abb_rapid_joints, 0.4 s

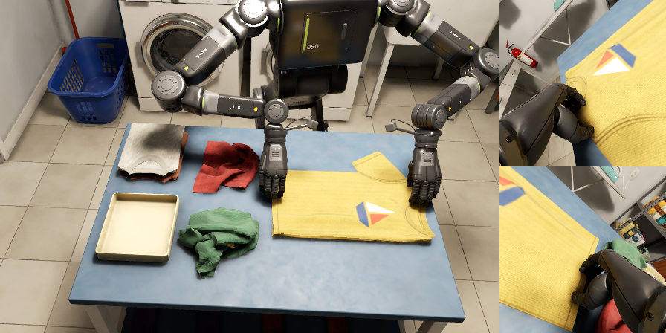R joints 55 55 -77 129 26 -86 86, 407 -204 16, 0 0 -100, 98 -21 0, 43, tips 15 17 124, 21 76 125, 4 76 125, -12 77 122, -28 78 109. L joints 58 50 -72 112 38 -65 53, 485 175 16, 0 0 -100, -98 21 0, 44, tips 15 -17 124, 21 -77 126, 4 -76 125, -13 -77 121, -28 -79 109. Torso joints 286. Base. Camera 1259 -447 1034, -67 13 -73, 17 99 2
T_ROB_R: MoveAbsJ [55.4,54.6,-76.8,128.7,25.8,-85.5,85.5], vmax, fine, tool0;
T_ROB_R: g_MoveTo 43.4;
T_ROB_R: Set_thumb [15.3,17.5,124.3];
T_ROB_R: Set_index [20.7,75.9,125.4];
T_ROB_R: Set_middle [3.9,75.9,125.1];
T_ROB_R: Set_ring [-12.2,76.9,121.9];
T_ROB_R: Set_little [-27.6,78.5,109.3];
T_ROB_L: MoveAbsJ [58.2,49.8,-72.2,111.9,37.6,-65.0,53.4], vmax, fine, tool0;
T_ROB_L: g_MoveTo 44.3;
T_ROB_L: Set_thumb [15.0,-17.1,124.4];
T_ROB_L: Set_index [21.1,-76.5,125.6];
T_ROB_L: Set_middle [3.8,-76.2,125.3];
T_ROB_L: Set_ring [-12.6,-76.9,121.5];
T_ROB_L: Set_little [-27.6,-78.8,109.2];
Set_torso [286.1];
Set_base [0.0,0.0,0.0];

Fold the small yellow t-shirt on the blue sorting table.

T_ROB_R: MoveAbsJ [55.5,54.4,-76.7,127.8,26.2,-85.0,85.1], vmax, fine, tool0;
T_ROB_R: g_MoveTo 32.9;
T_ROB_R: Set_thumb [15.3,22.5,124.3];
T_ROB_R: Set_index [20.7,69.9,125.4];
T_ROB_R: Set_middle [3.9,71.0,125.1];
T_ROB_R: Set_ring [-12.2,69.8,121.9];
T_ROB_R: Set_little [-27.6,72.2,109.3];
T_ROB_L: MoveAbsJ [58.4,49.2,-72.2,110.8,38.0,-64.9,52.9], vmax, fine, tool0;
T_ROB_L: g_MoveTo 32.6;
T_ROB_L: Set_thumb [15.0,-22.1,124.4];
T_ROB_L: Set_index [21.1,-69.5,125.7];
T_ROB_L: Set_middle [3.8,-70.2,125.3];
T_ROB_L: Set_ring [-12.5,-70.7,121.5];
T_ROB_L: Set_little [-27.7,-72.5,109.2];
